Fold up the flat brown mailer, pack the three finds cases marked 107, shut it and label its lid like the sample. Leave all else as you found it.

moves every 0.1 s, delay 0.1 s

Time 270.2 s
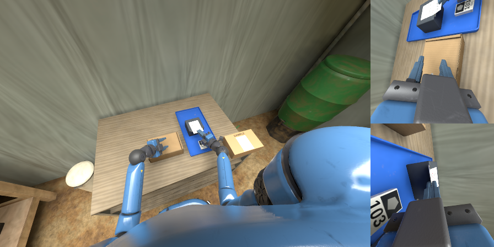C552 R529685378446522581489403519001e552653253 L473672347542560568525564428043e450653229 E483552

hold
hold
hold
hold
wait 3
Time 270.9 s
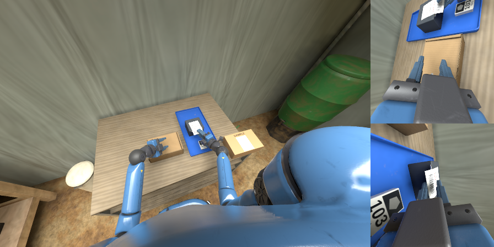C552 R529686377446524581487403520024e552653253 L473672347542560568525564428043e450653229 E483552

R502500497
R505500493
R508499489
R510499485
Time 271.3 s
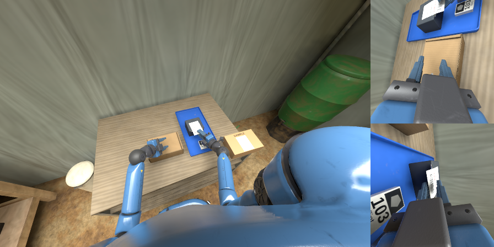C552 R530686376446524581486403520024e552653251 L474672347542560568525564428043e450653229 E483552

R511499483
R512499483
R511499484
R508499487
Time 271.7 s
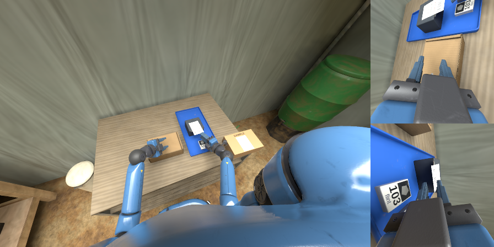C552 R535686369446524581486403520024e550653246 L473672347542560568525564428043e450653229 E483552

R505500492
R502500497
hold
hold
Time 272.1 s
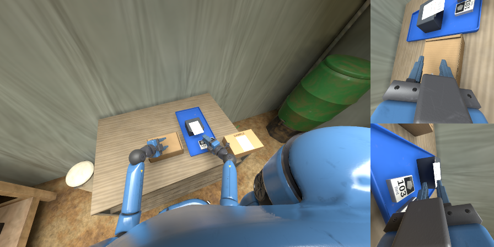C552 R537685365446524581486403520024e549652243 L473672347542560568525564428043e450653229 E483552

R500500500506499504500
R500500500510499507500
R501500501507500505500
hold
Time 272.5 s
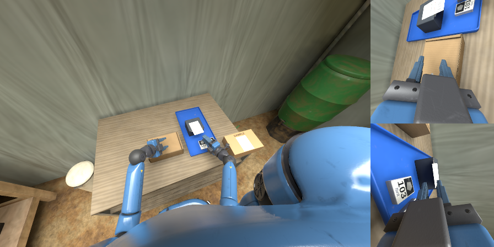C552 R537686365444515582492401512024e549652244 L473672347542560568525564428043e450653229 E483552

R500499500
hold
R499500500
R497500504
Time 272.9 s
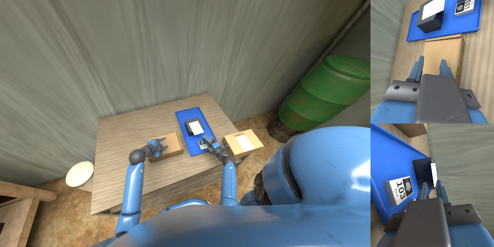C552 R537685365444512582493401510024e549652244 L473672347542560568525564428043e450653229 E483552

R494500508
R491501512
R489501515
R489500516
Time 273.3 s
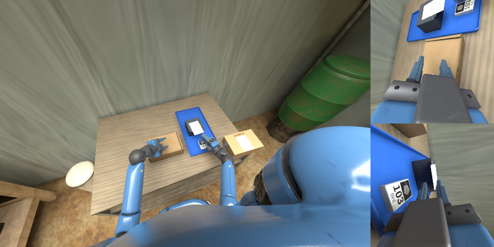C552 R535686368444512582493401510024e550653247 L473672347542560568525564428043e450653229 E483552

R489500515
R491500513
R493500509
R496499505501500500500
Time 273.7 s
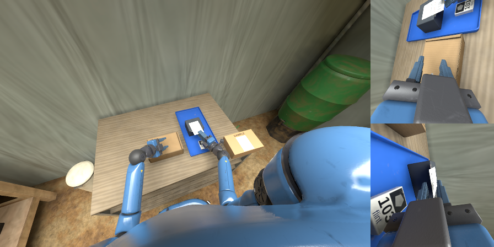C552 R530686375444512582493401510024e552653252 L473672347542560568525564428043e450653229 E483552

hold
hold
R500500499
R500500500500500500476
R500500500
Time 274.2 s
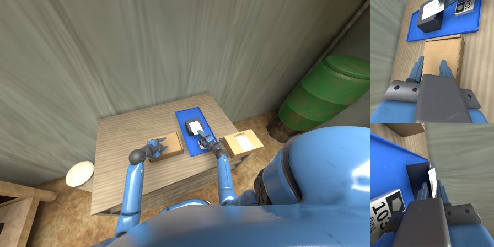C552 R529686376444512582493401510024e552653253 L473672347542560568525564428043e450653229 E483552

hold
hold
hold
hold
hold
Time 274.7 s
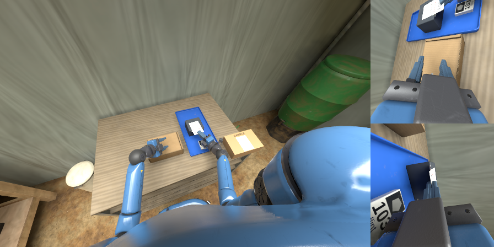C552 R529686376444512582493401510002e552653253 L473672347542560568525564428043e450653229 E483552

hold
hold
hold
hold
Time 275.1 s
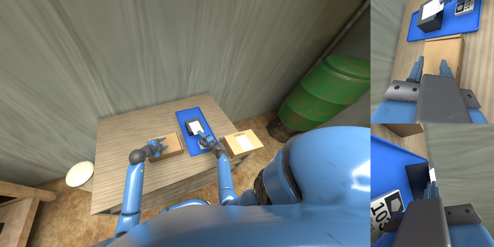C552 R529685377444511582494401509000e552653253 L473672347542560568525564428043e450653229 E483552

hold
R500502500499500499524
hold
hold
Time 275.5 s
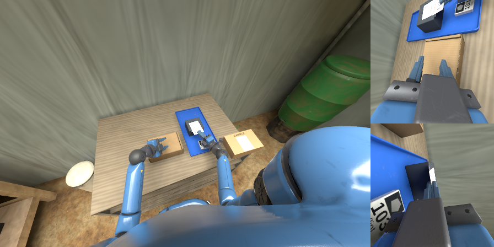C552 R529685377444511582494401509000e552653253 L473672347542560568525564428043e450653229 E483552

hold
hold
hold
R502499497
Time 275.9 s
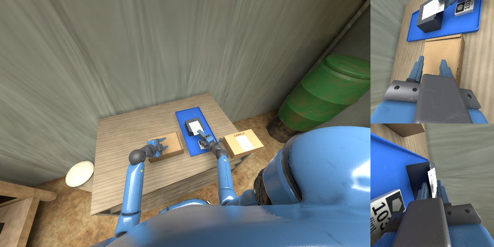C552 R529686376444512582493401510025e552653253 L473672347542560568525564428043e450653229 E483552

R505499492
R508500488
R510499486
R511499483
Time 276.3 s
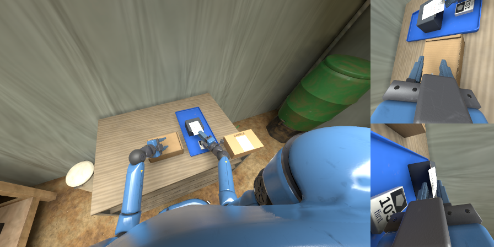C552 R531686373444512582493401510025e552653250 L473672347542560568525564428043e450653229 E483552

R512499482
R511499484
R508499488
R505500492
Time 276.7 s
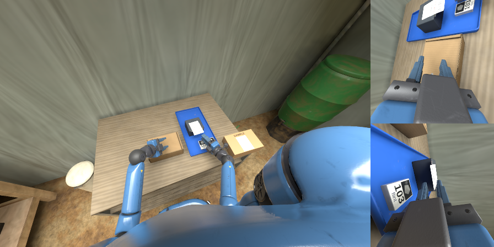C552 R536685366444512582493401510025e549652245 L473672347542560568525564428043e450653229 E483552

R502500497
hold
hold
R490493502498493500500
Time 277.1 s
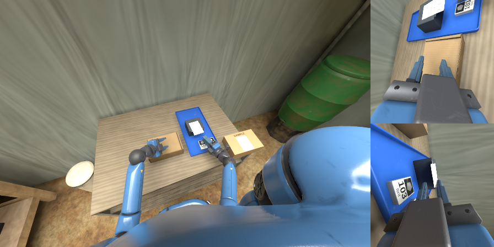C552 R537685364444512582493401510025e548652243 L473672347542560568525564428043e450653229 E483552

R478485504495486500500
R472480508493483500500
R469480512492484500500
R470484521494490499500
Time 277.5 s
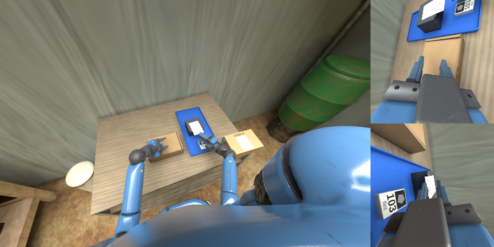C552 R528679367429518568491402516025e550653249 L473672347542560568525564428043e450653229 E483552

R474490528498497498500
R479496527502501495500
R485500522503504493500
R492500513
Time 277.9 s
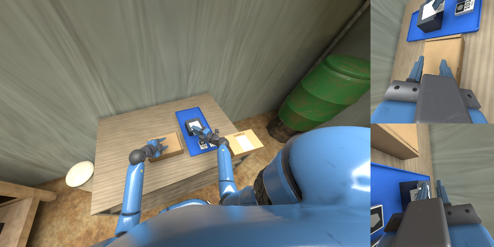C552 R517675378427523565484403518025e553653260 L473672347542560568525564428043e450653229 E483552

R498499504501501499500
hold
hold
hold
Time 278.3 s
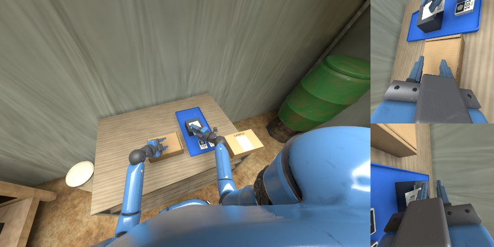C552 R515675380429524566483403517025e553653262 L473672347542560568525564428043e450653229 E483552

hold
B499502495
B495508481
R500500499 B491516463
B487522450
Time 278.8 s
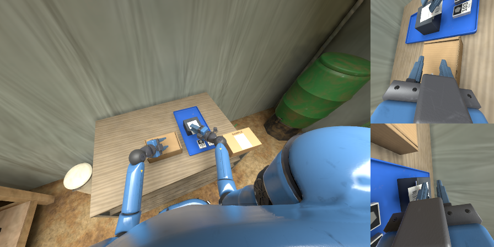C552 R515676379429524566483403517025e553653262 L473673347542560568525564427043e450653228 E483552

B486524446
B487522450
B491516462
B496508481
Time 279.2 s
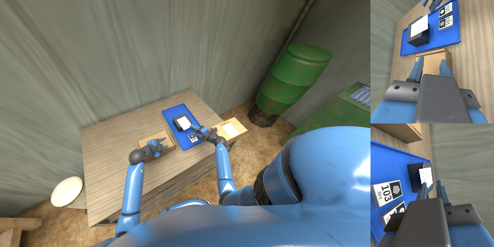C552 R516675381429524567483403516025e554654264 L474672348542560568525565428043e451654231 E483552

hold
hold
hold
hold
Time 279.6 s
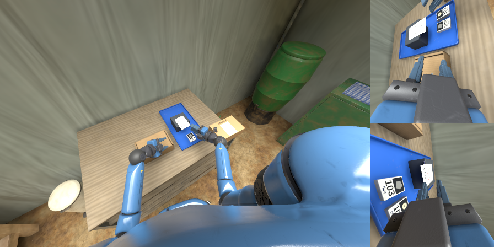C552 R515676380429524566483403517025e553653260 L473673347542560568525564428043e450653228 E483552

hold
hold
hold
hold
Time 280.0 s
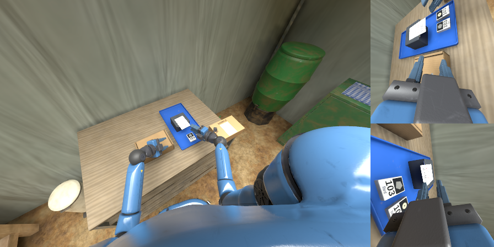C552 R516675380429524566483403517025e553653262 L474672348542560568525565428043e450653230 E483552

hold
R500519499
R500535498
R500525499
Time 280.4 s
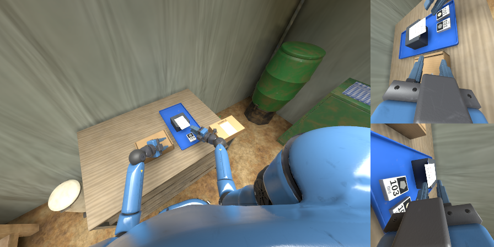C552 R515681380429524566483403517025e553653262 L473672347542560568525564428043e450653229 E483552

hold
hold
hold
hold
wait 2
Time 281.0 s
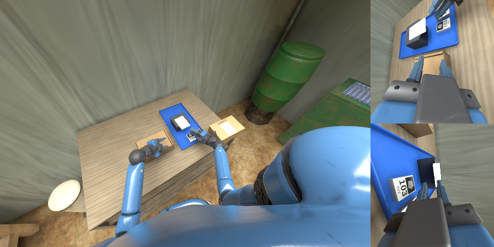C552 R515685380429524566483403517025e553653263 L473672347542560568525564428043e450653229 E483552

R499500500
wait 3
R497500503
R493500507
R489500510
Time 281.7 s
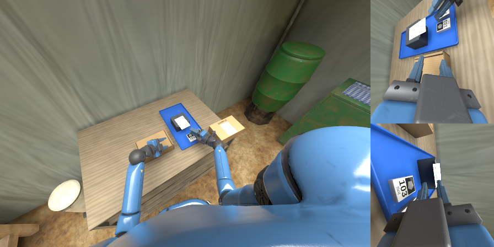C552 R515686380429524566483403517025e553653263 L473672347542560568525564428043e450653229 E483552

R487501512500499500500
R487501513
R487500512500499500500
R489500510
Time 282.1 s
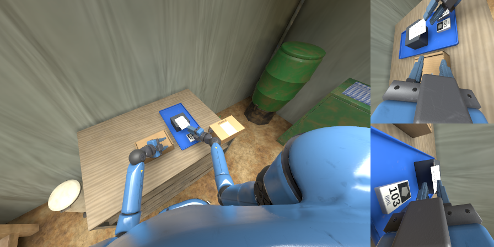C552 R509686385429524566483403516025e553653269 L473672347542560568525564428043e450653229 E483552

R492500508500499499500
R495500504
hold
hold
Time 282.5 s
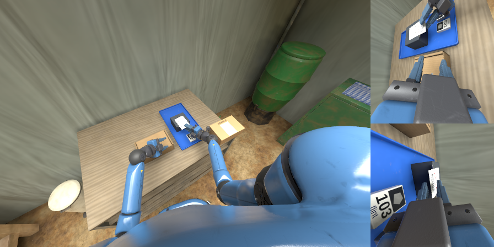C552 R506686389428524565482403516025e552652273 L473672347542560568525564428043e450653229 E483552

hold
hold
hold
R501500500
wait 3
R500500500500500500476
hold
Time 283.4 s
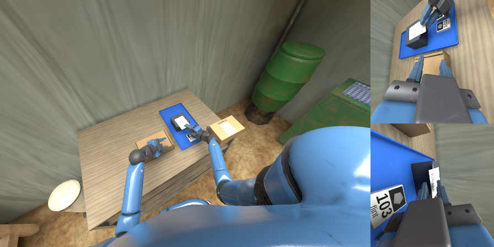C552 R506686389428525565482403516025e552652273 L473672347542560568525564428043e450653229 E483552

hold
hold
hold
hold
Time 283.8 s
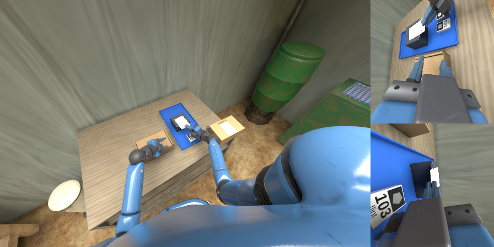C552 R506685389428524565482403516002e552652274 L473672347542560568525565428043e450653229 E483552

R500504499
hold
hold
hold
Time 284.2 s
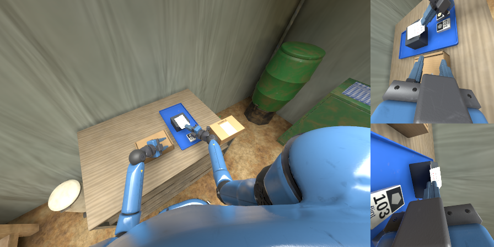C552 R506685389428523565483403515001e552652274 L473672347542560568525564428043e450653229 E483552

hold
hold
R500505499498500499523
hold
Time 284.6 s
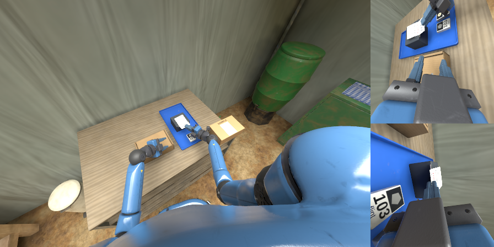C552 R506685389428523565483403515001e552652274 L473672347542560568525564428043e450653229 E483552

hold
hold
hold
hold
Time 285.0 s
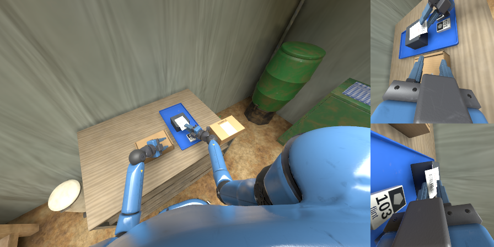C552 R506686389428524565482403516024e552652273 L474672347542560568525564428043e450653229 E483552

R503499497
R506499494
R510499491
R513499489
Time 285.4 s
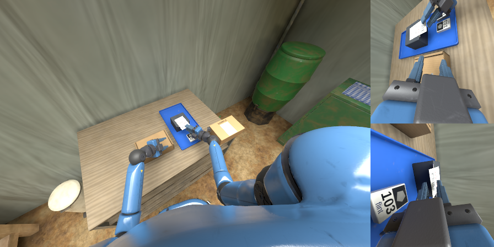C552 R507686387428525565482403517024e552652272 L473672347542560568525564428043e450653229 E483552

R515499487
R516499486
R514499487
R511499489
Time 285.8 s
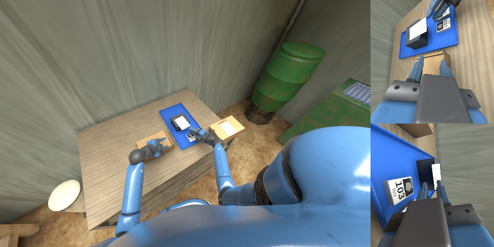C552 R514686381428525565482403517024e553653266 L473672347542560568525564428043e450653229 E483552

R507499493
hold
R500500500
hold
hold
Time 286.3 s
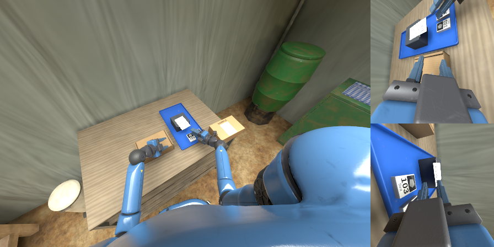C552 R517686379428525565482403517024e553653263 L473672347542560568525564428043e450653229 E483552

R496500504
R492500508
R488501511
R486502513
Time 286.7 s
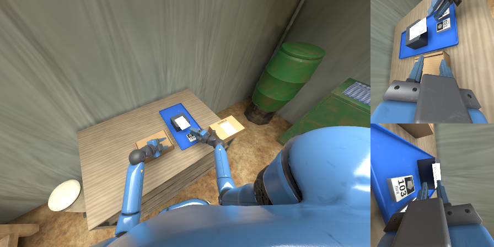C552 R514686381428524565482403517024e553653265 L473672347542560568525564428043e450653229 E483552

R485501514
R485501514
R488500512501500500500
R491500508
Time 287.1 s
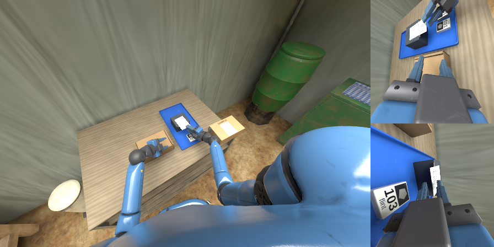C552 R508686387428524565482403516024e553653271 L473672347542560568525564428043e450653229 E483552

R495500505
hold
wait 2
R500500499500500500476
R500500500
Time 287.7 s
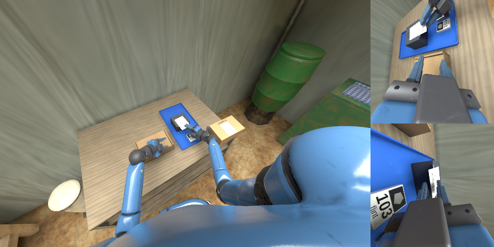C552 R506687389428524565482403516024e552652274 L473672347542560568525564428043e450653229 E483552

hold
hold
hold
hold
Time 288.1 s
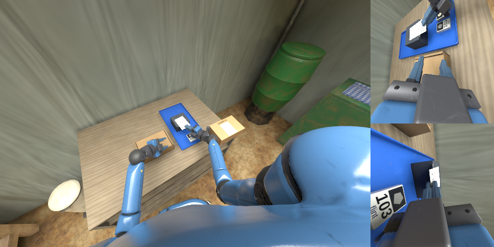C552 R506686389428524565482403516005e552652274 L473672347542560568525564428043e450653229 E483552

hold
R500504499499499498500
hold
hold
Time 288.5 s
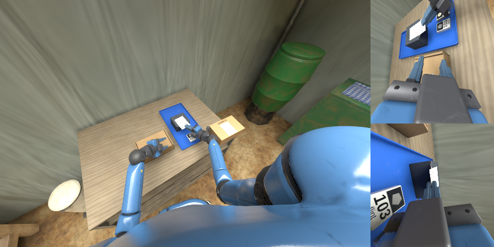C552 R506685390428522565484402516002e552652274 L473672347542560568525564428043e450653229 E483552

hold
hold
R502503496 L486500505494493495460
R504500493 L469500511487485489460
R507497488 L456498513482478484460
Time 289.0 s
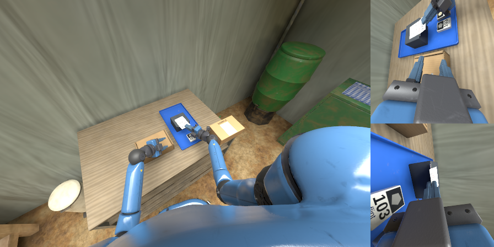C552 R506685389428522565484402516002e552652274 L471672348541561568530561427043e450653230 E483552

R509493485 L448496511479474481500
R509485486 L443495507479472481500
R510481485 L443495504480472483500
R510476485 L452495501483475485500
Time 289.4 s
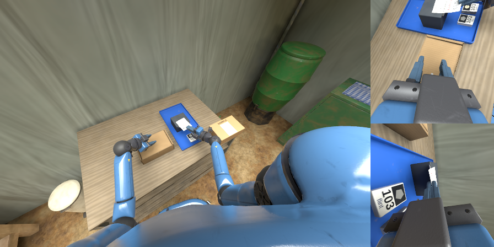C552 R509682384428524565482403516000e553653267 L449671353535570562569525432043e446652242 E483552

R507473485501500500500 L464495499487481489471
R497471488505499502500 L480497499493490494500
R486470491509499505500 L494498500498497499500
R476468494512499507500 L500500500
